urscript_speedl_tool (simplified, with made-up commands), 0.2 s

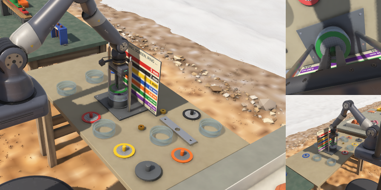R -77 860 1454, 0 100 1, -59 0 81, 15. Base. Camera 975, 3 53 85, 100 -5 0

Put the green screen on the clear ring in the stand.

speedl(in_tool([-0.007, -0.001, 0.006, 0.00, 0.00, 0.00]), a=5)
rq_move(239)
set_base([0.000, 0.000, 0.00])
